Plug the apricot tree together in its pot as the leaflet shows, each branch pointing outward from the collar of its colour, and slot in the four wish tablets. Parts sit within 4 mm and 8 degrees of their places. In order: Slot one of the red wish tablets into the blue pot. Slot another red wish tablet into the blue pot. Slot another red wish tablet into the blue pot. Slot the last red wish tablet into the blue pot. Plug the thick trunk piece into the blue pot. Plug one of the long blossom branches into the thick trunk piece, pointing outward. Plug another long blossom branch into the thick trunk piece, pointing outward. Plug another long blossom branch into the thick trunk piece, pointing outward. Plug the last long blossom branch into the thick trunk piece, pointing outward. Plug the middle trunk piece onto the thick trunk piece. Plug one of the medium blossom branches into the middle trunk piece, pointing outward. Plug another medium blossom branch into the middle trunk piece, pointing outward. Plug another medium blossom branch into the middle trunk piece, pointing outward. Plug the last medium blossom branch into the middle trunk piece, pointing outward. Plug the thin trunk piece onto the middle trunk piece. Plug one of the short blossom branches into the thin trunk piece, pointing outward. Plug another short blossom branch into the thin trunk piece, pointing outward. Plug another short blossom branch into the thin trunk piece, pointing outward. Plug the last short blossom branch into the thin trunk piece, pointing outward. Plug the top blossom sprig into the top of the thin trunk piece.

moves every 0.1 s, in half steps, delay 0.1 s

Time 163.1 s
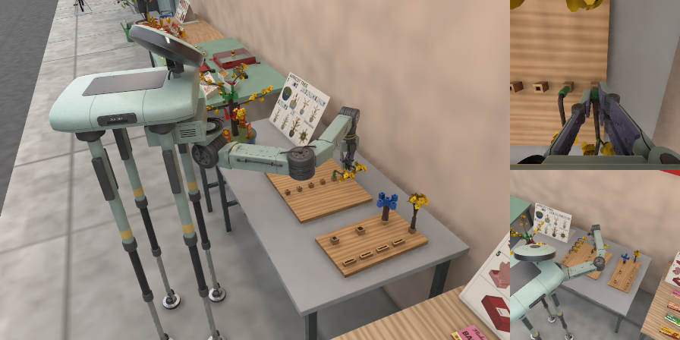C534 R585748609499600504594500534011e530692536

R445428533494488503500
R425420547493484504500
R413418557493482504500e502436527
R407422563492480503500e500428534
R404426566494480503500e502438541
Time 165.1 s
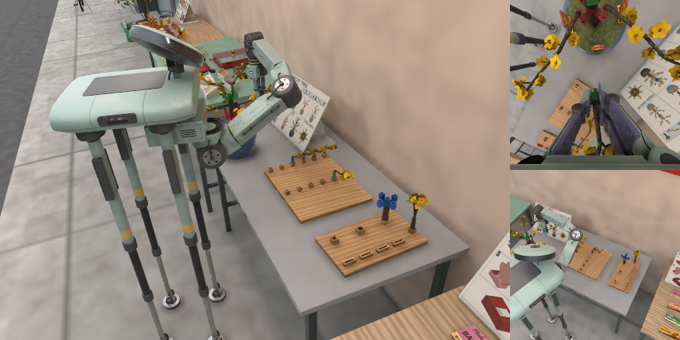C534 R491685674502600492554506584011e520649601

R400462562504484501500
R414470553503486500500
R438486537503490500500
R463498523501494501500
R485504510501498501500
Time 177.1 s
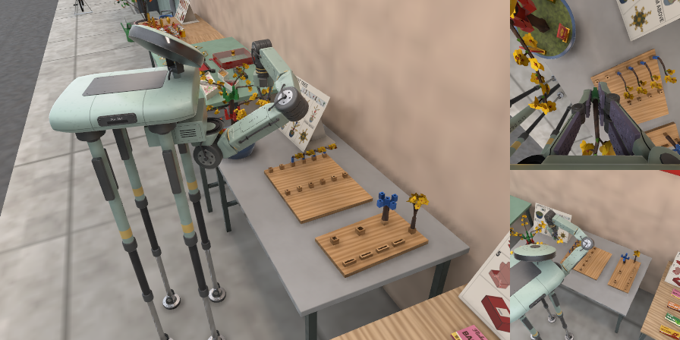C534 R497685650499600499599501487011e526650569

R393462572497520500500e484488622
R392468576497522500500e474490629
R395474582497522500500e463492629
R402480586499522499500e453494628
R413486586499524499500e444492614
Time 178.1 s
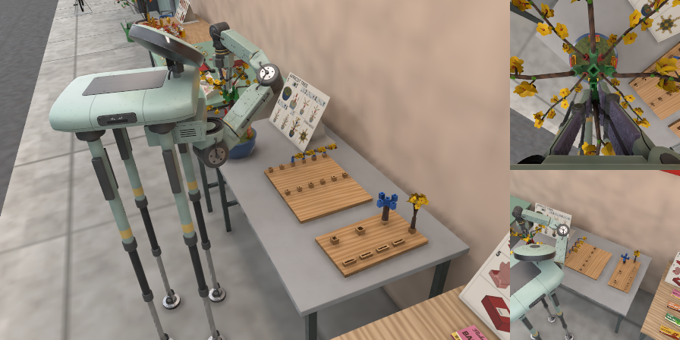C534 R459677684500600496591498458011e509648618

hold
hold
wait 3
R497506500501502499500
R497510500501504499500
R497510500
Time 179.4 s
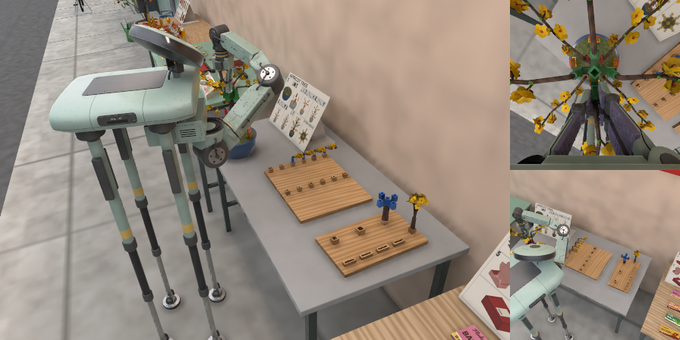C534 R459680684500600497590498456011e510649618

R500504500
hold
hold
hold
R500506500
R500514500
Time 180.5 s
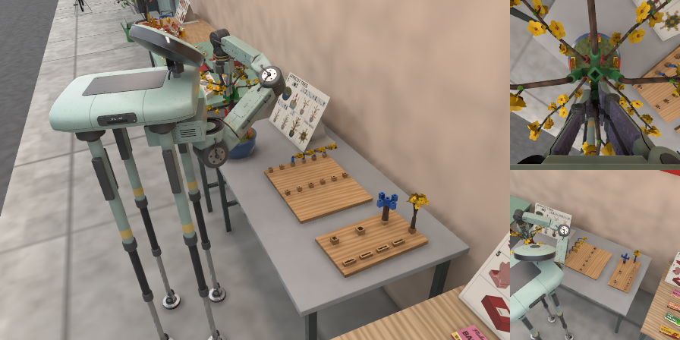C534 R459685684500600496590499456011e511651618

hold
R501502499
hold
hold
hold
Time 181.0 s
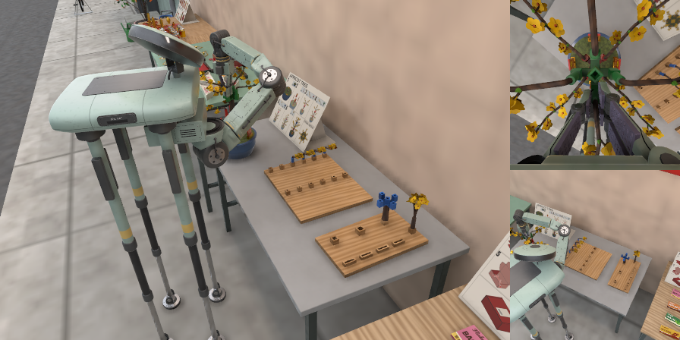C534 R459685683500600497590499456011e512651617

R501502501500500500519
hold
hold
hold
hold
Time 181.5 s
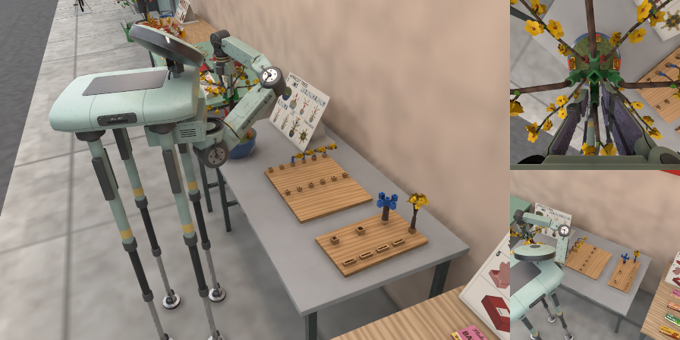C534 R459685684500600497590499456030e512651617

hold
R500498500
R499490501
R499480501
R500468500
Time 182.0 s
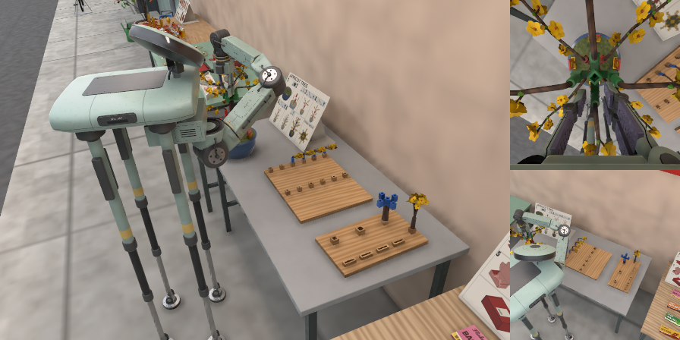C534 R459683684500600497590499456030e511650618

R501460499
R510448487500496503500
R522440472501490504500
R546446447501484507500
R567456429502482510500e550518437
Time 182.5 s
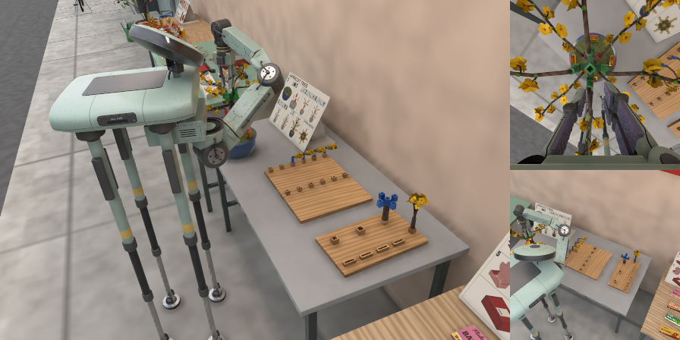C534 R463670678497600497592502462030e512647612

R586480416499480510500e559526420
R595502411496480507540e554518402
R598518411493482504540e544510389
R600528410492484503540e534508385
R598534411493484501540e526510385
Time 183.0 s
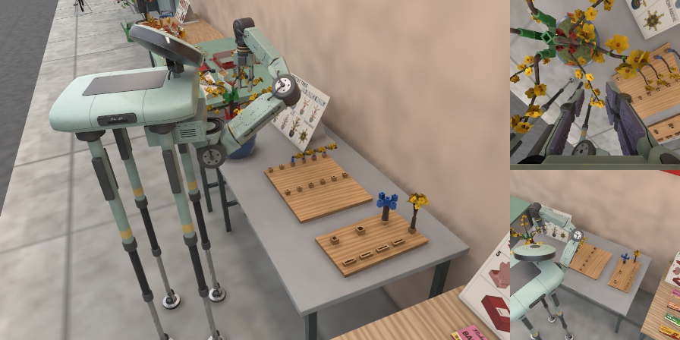C534 R487670656492599494597507477043e525651587

R600538413492484500540e516510387
R600538413492486500540e508508390
R597538413493486499539e499506393
R595536414494488500500e492506397
R594536413494488500500e486506405
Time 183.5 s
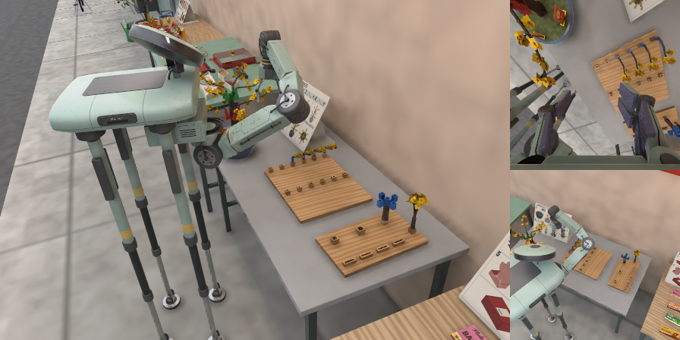C534 R512680634492599488599507489087e527654558

R595536411494488500500e482508410
R595536411494488497500e479508418
R594538410494488497500e477512424
R591538410494490497500e477512432
R593540409496490499500e480518438
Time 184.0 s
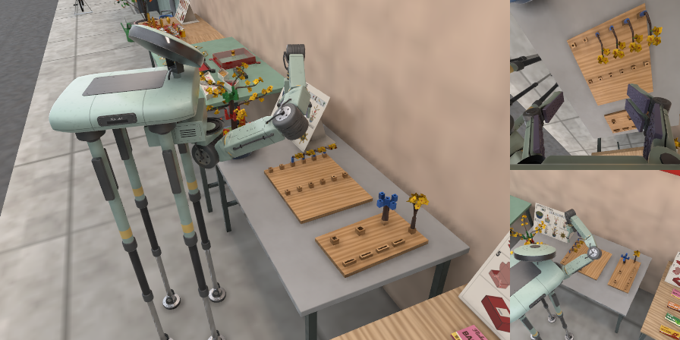C534 R536690611493598484600506499100e521657537

R590538409496488499500e474506444
R591540407494488497500e470500448
R588538407496488496500e477510455
R587540409496488496500e476506459
R587542406496488496500e477502466
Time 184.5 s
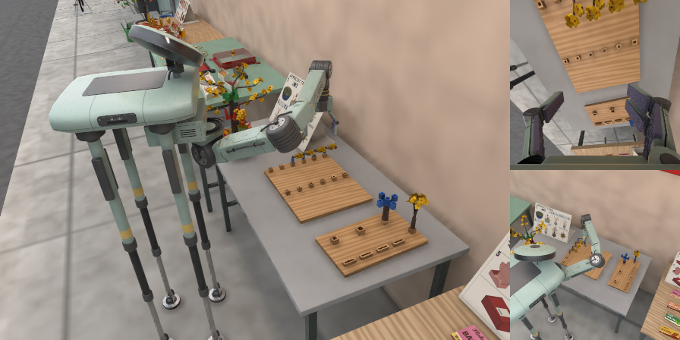C534 R559700587496598480599506509100e515660524

R585538407496488496500e484510470
R587540406497488494500
R585542407497486494500
R585544404497486494500
R583542405497486494500
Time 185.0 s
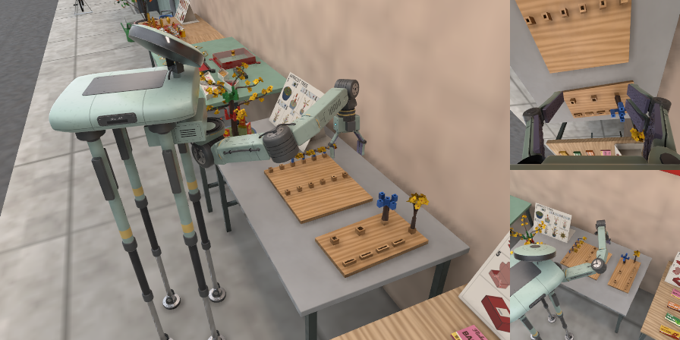C534 R580710563501597478598504521100e513665517

R584544403497486494500
R584546406497484494500
R584548406496484493500
R576548414497484494500
R564546426497486494500
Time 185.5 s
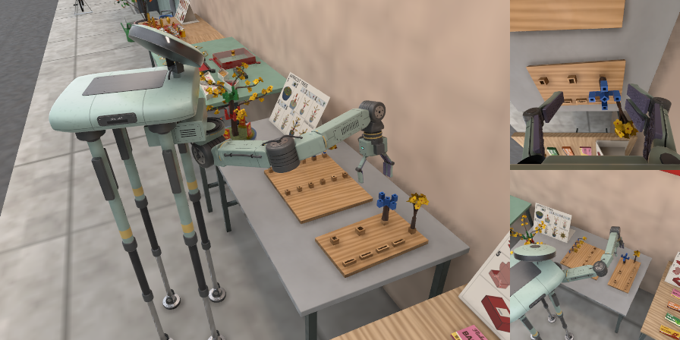C534 R601722538506597476594502534100e515673516

R545540452497490494500
R527532476499494496500
R513516493
hold
hold
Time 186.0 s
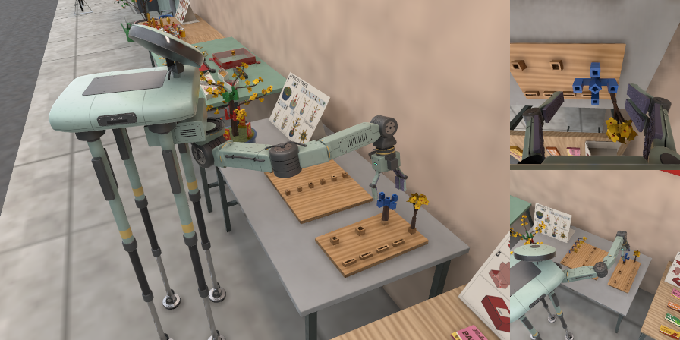C534 R607729531509597476592501538100e516677516

R501500501
hold
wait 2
R500508500
R500518500
R501532499
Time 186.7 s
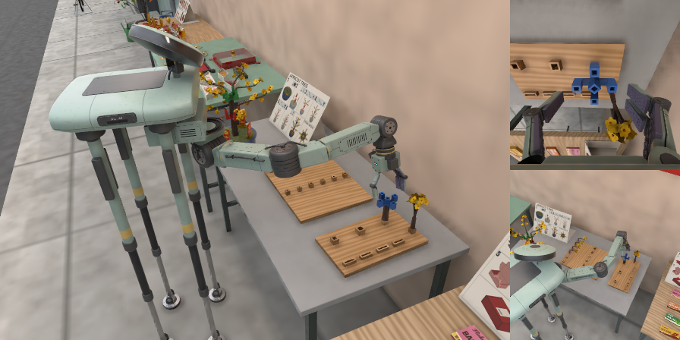C534 R607730531510597476592500538100e516678515

R501540499
R500536500
R500526500
hold
R500504500
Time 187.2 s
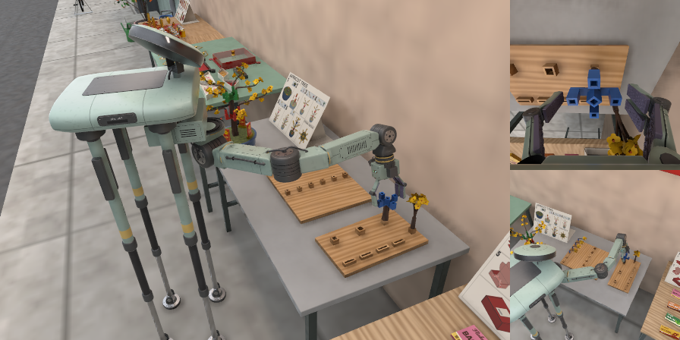C534 R607738530510597476592500538100e516681515

hold
R499500501499500499460
R499500501499500499460
R500500500500500500460
R501500499500500500460
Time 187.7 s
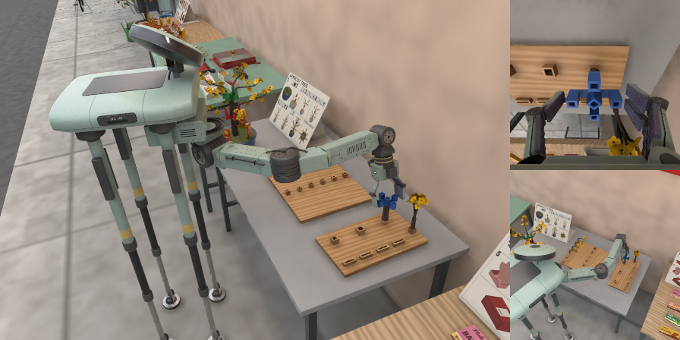C534 R607738531510596476592500538090e516681514

R500500500500500500460
R500500500500500500460
R500500500500500500490
R500500500500500500490
R500500500500500500490
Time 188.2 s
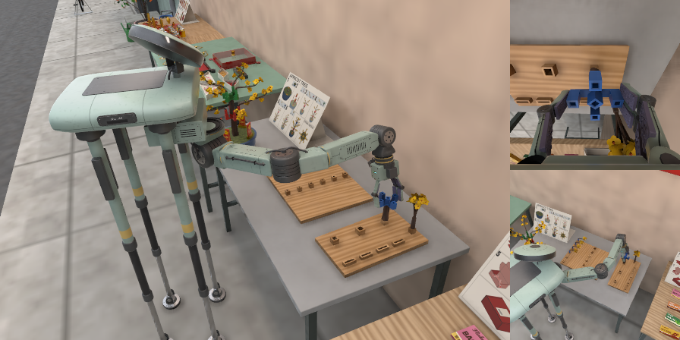C534 R607738531510596476592500538079e516681514

hold
hold
hold
R500488500
R500474500
R500458500
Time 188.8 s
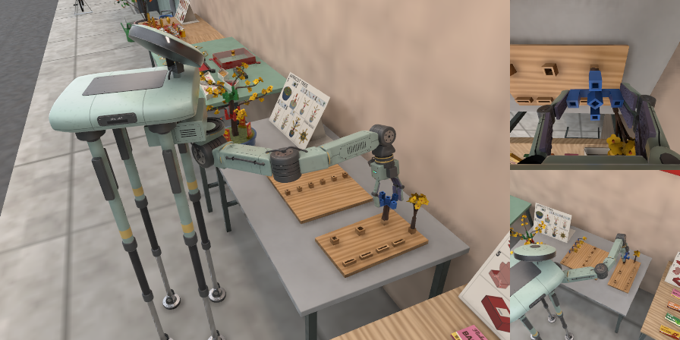C534 R607736531510596476592500538079e516680515

R500450500
R499456501
R500468500
R500494500
R500514500
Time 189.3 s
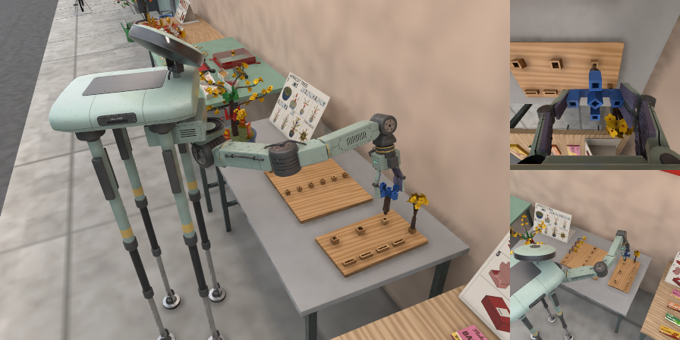C534 R607727531510596476592500538079e516676516

R500518500
hold
hold
hold
R500500500 B501502500
B506510500
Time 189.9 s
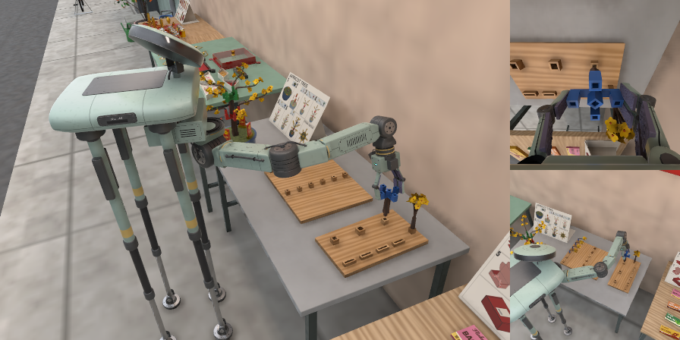C534 R607729531510596476592500538079e516677516

B511520500
B516528500
B517530500
B515527500
B510518500
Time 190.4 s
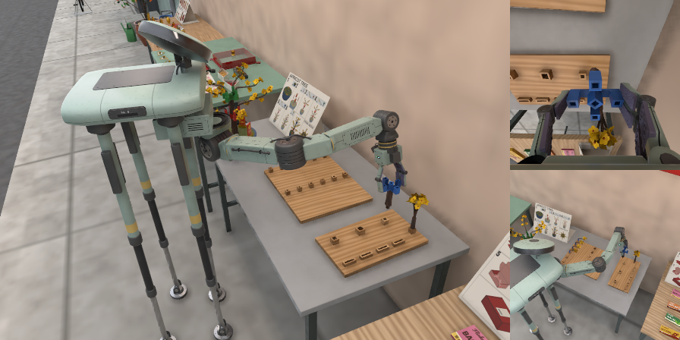C534 R614729544510596475592500538079e522677529

hold
hold
hold
hold
hold
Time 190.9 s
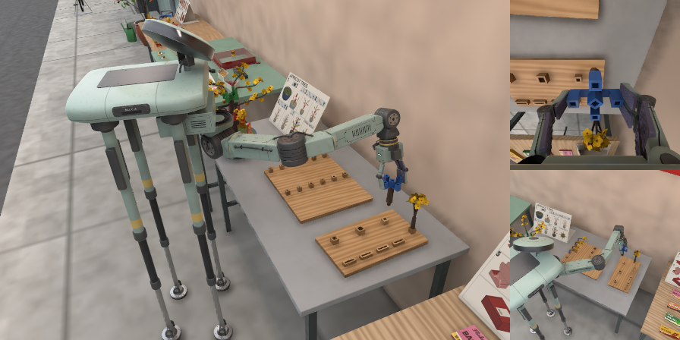C534 R615729545510596476592500538079e523677530

hold
hold
R493492513500494500500
R485484527501488501500
R471468553500476503500
R457458573501466504500
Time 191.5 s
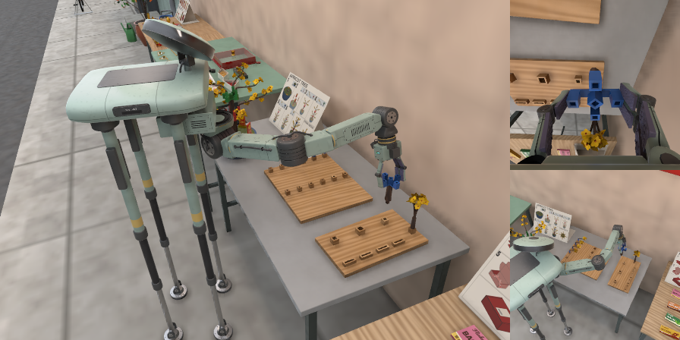C534 R613727549511597476590500543079e522675529

R444446594500456506500
R440440601501454507500
R437440604501452507500
R436440605501450507500
R434440604500452506500
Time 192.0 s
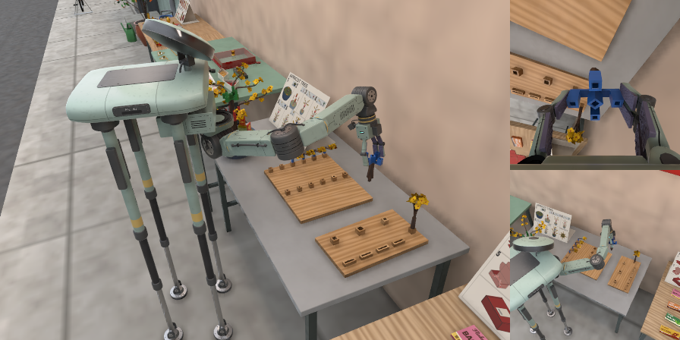C534 R598713574516597482566503575079e518666529

R433440605499450504500
R430440605500450503500
R427442605500448503500
R429442604500450503500
R427444602500450503500
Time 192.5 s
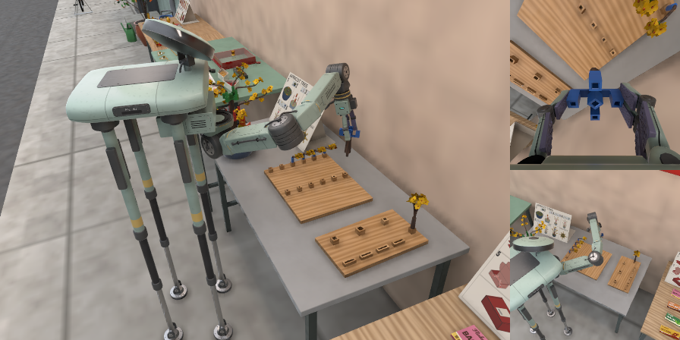C534 R580698600520597489527505596079e519659535

R429444601501450501500
R426444601500448500500
R424446600500450500500
R420446601501448499500
R420446598503448500500
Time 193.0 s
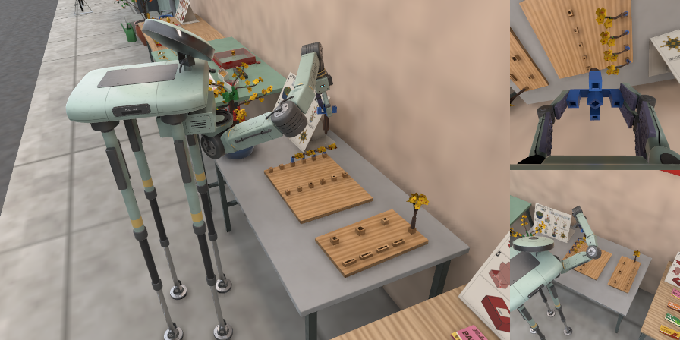C534 R561684626523597499483506598079e523652546

R417446598503448500500
R417448595504450499500
R413448597504448499500
R415450593504448499500
R412452593504446499500
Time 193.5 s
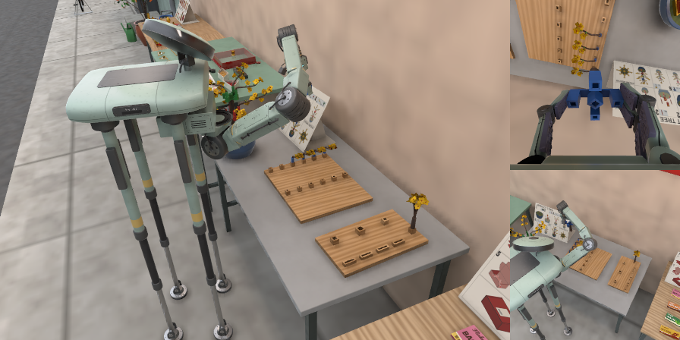C534 R540670651522597512441504580079e527647563

R407456591506446500500
R405458589506446500500
R400462587506444500500e516506597
R396466586506444500500e516514606
R393474580506444500500e505508600
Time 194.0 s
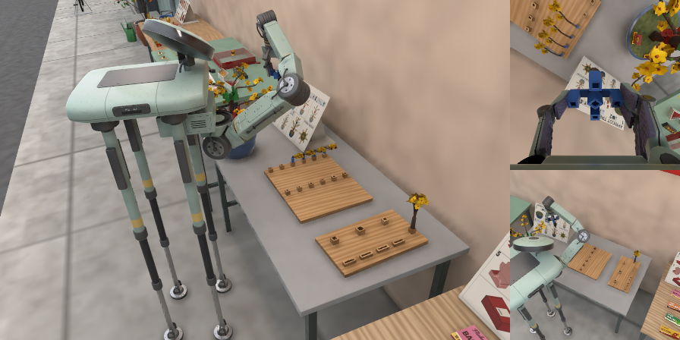C534 R515659674514596525409502542079e530646587

R387478572504442501500
R379480560503438503500
R376484552500438503500e485516609
R380490536497442503500e481520608
R391496522494448503500
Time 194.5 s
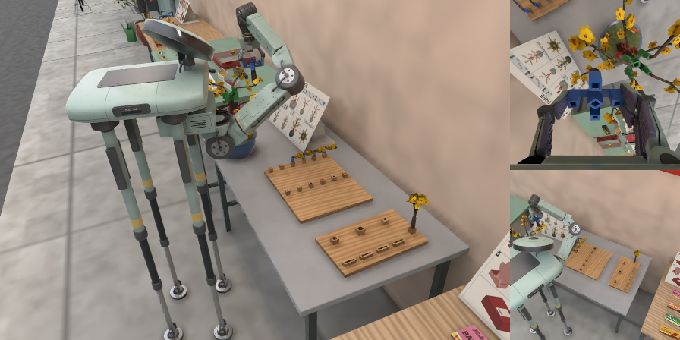C534 R485654690497596529400500491079e527647613

R419500508494462503500
R449504500496478501500
R479506499499492501500
hold
hold
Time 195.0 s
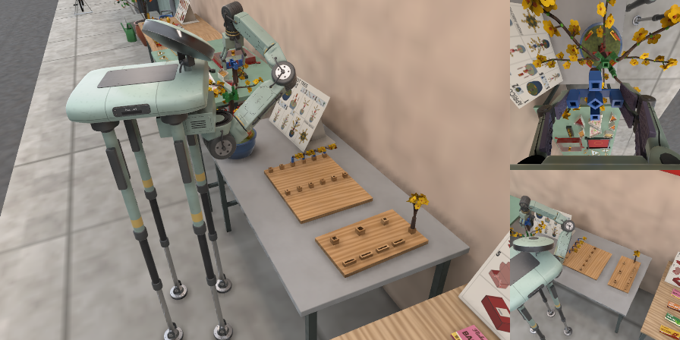C534 R470655692490597524406498467079e523647621

hold
hold
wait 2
R487502496
R474508495
R466516492
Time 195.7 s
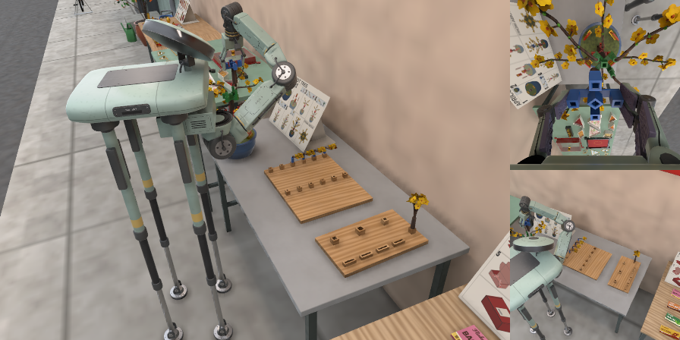C534 R467655691490596524405498468079e523647621

R466522492499498501500
R476524493
R487526496
R494520497
R497510500500500500500
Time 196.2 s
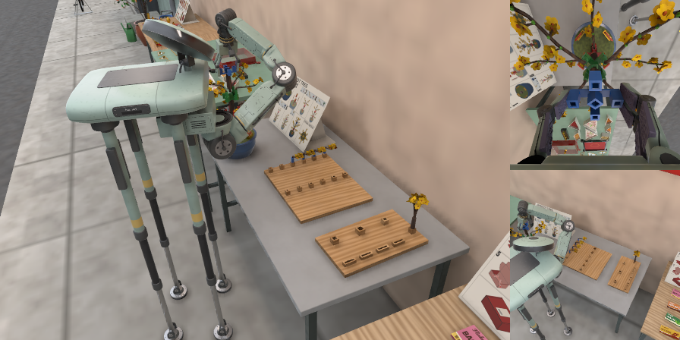C534 R462661690489597524406498467079e524649622

R500508500
R500512500
R500518500
R500522500
R500524500
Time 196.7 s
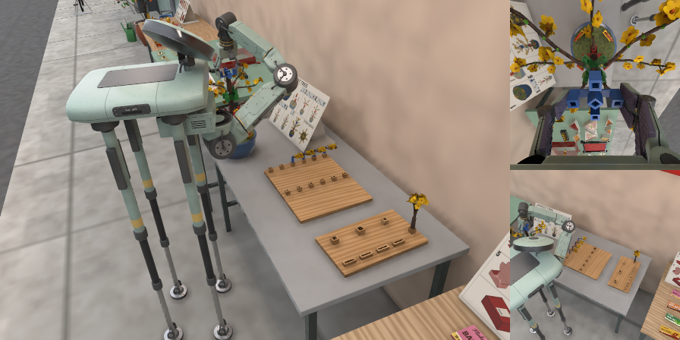C534 R462665690490597524406498467079e525651622

R500520500
R500512500
hold
hold
R500504500500500500521
hold
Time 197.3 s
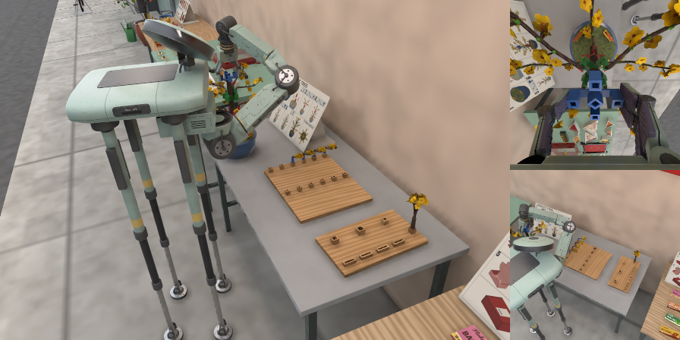C534 R462667690489597524406498467079e526652621

hold
hold
hold
hold
R500498500
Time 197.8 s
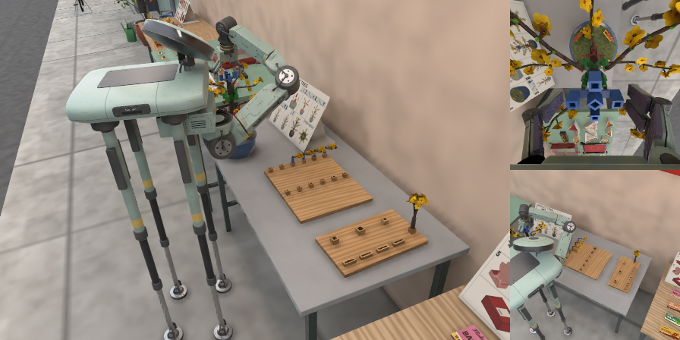C534 R462668690489597524406498467100e526652621

R500490500
R500480500
R500468500
R503462500500502500500
R517464497499512501500
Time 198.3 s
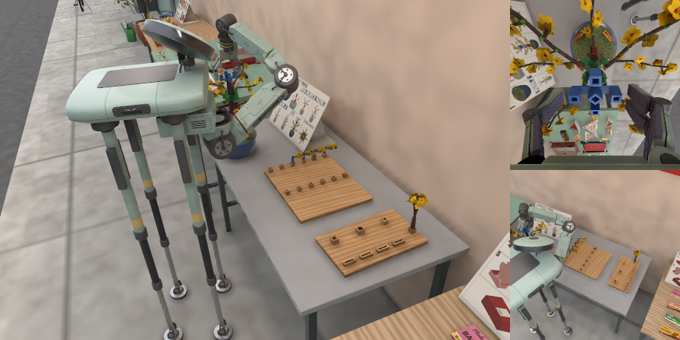C534 R462663690489597524406498467100e524649622

R537472494497528500500
R568486491496552501500
R596496488497574503460
R613510485497584503460
R620518483496590504460
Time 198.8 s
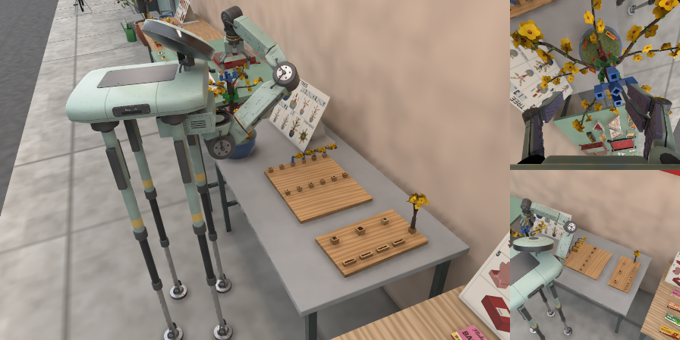C534 R478659688498597524400495509097e526645609

R621528479496592504460e514496435
R620536472494594503460e521512447
R616550462494594503460e521516445
R611560458496592504461
R606572450496592504500
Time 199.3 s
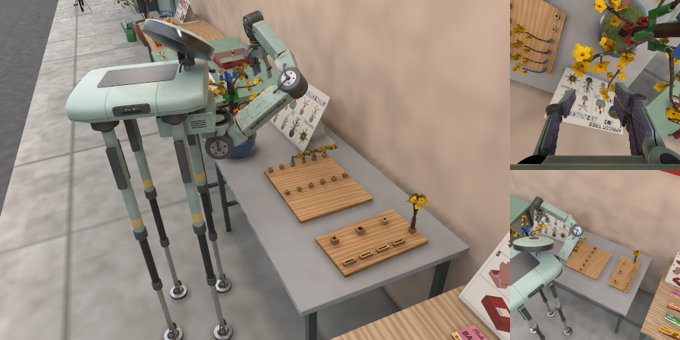C534 R508668680511598516440494580055e531647593

R596580445494590503500
R587592443496592501500
R576598443496588499500e518536450
R562606443496586496500e521544459
R552612444494584494500
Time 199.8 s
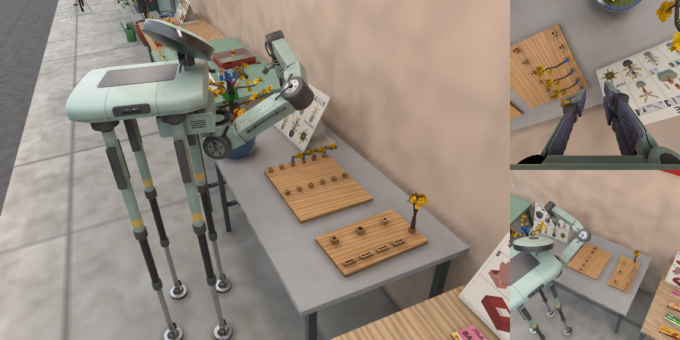C534 R531691666517599500515497599030e535654579

R541618444493582493500
R531618446493576493500
R524624447491576494500
R518624450490574493500
R514616455490568493500
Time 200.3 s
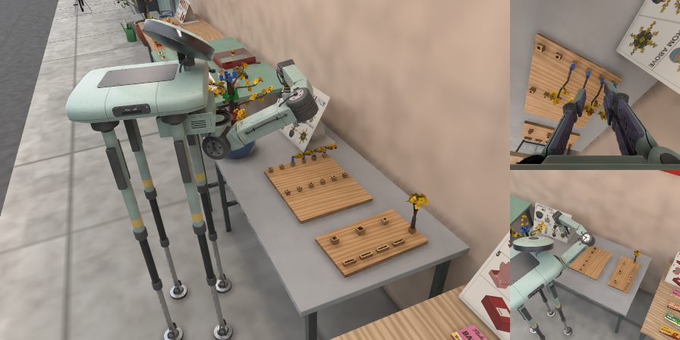C534 R540722652515597481576501565030e537659574

R510604462491556494500
R507576476497536497500
R503548489499518499500
R501522496
R499506499500502500500
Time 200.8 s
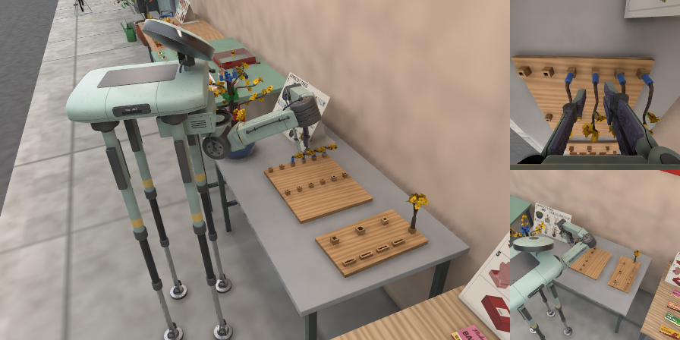C534 R542743645510595471594500534030e539665575

hold
R500500500
hold
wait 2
R500510500
R501524499499498499500
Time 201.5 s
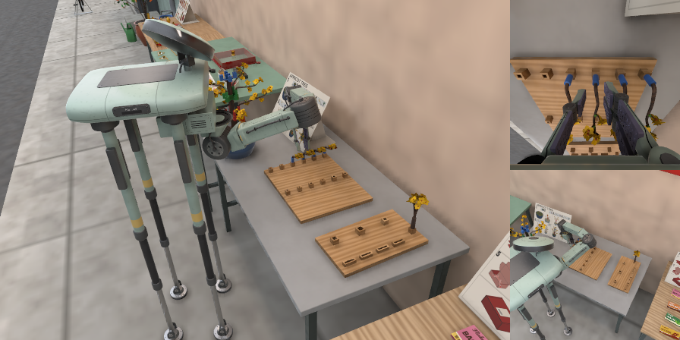C534 R542743645510595471594500534030e539665575

R503542500
R503552500
R501546499
R500530500
R499514501
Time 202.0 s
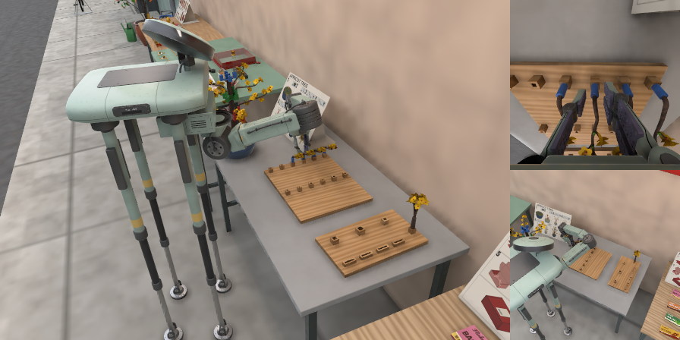C534 R542753645511595471594500535030e541670576

hold
hold
R501500499500500500470
hold
R500500500
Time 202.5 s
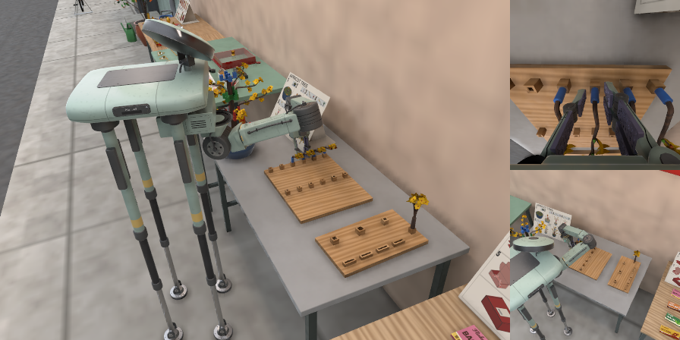C534 R542755645511595471594500535025e541671576

hold
hold
hold
hold
hold
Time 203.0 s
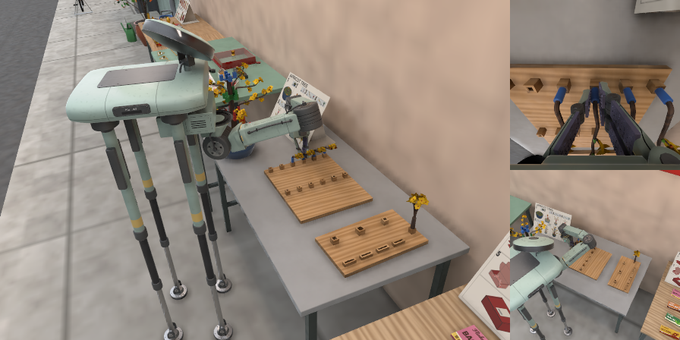C534 R542755645511595471594500535012e541671576

hold
hold
R500490500
R500478500
R500466500
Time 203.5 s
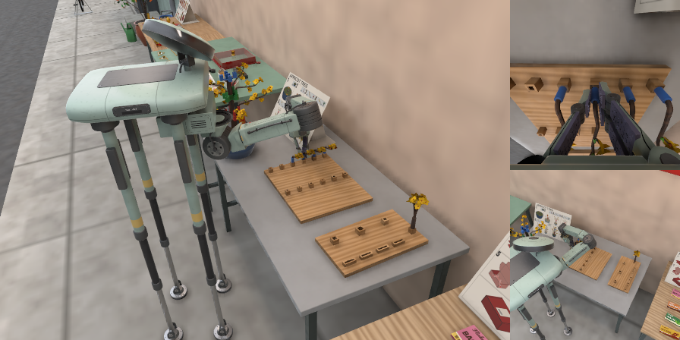C534 R542753645511595471594500535012e541670576

R500460500500498500500
R499444507501490501500
R499428516503478503500
R493406530506464506500
R490392541507452507500
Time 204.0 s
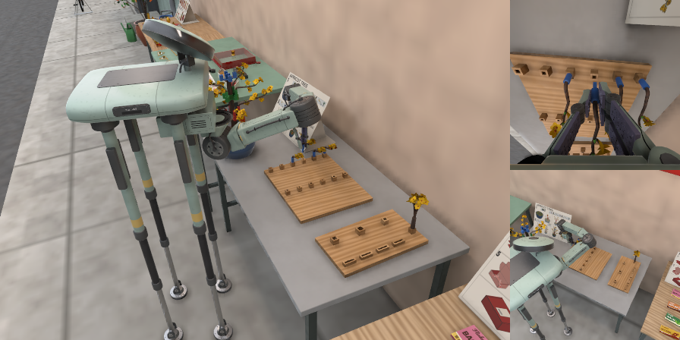C534 R542736648513596475588501548012e538662574

R488384547506444508500
R485380550507440510500
R479384550507438510500
R472382551506436508500
R464386551504434507500
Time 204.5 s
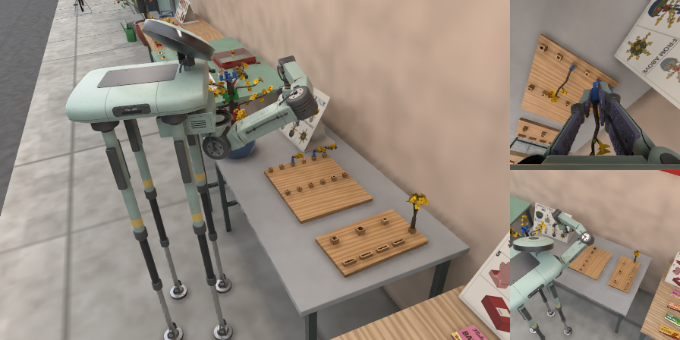C534 R537706661515598489551502586012e535655578

R455392551503432506500
R447396551500426503500
R437404550500424500500
R424410552501422499500
R414414553504418496500
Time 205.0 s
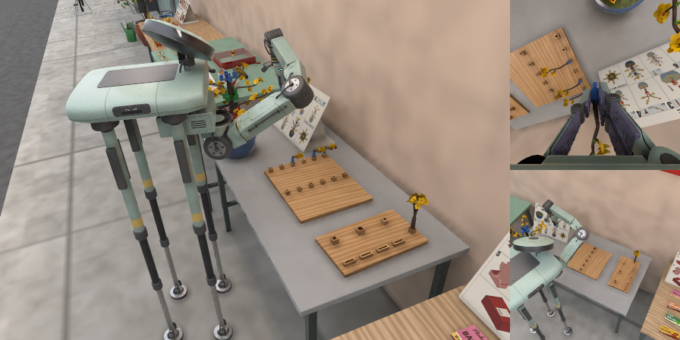C534 R522680674516599501488501599012e532649590

R407424549504416493500
R403430548504416493500
R399436546507416493500
R396440546508416494500
R390442543510414493500
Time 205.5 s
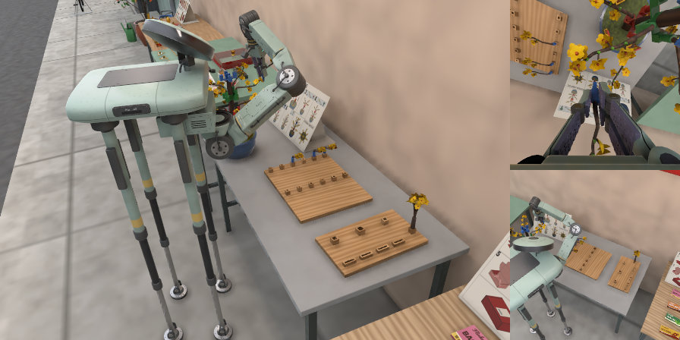C534 R497662686515597518423499564012e528645606

R389444542510414496500
R390452538511414497500
R389462534510412498500
R396480526508418500500
R410496521507428501500
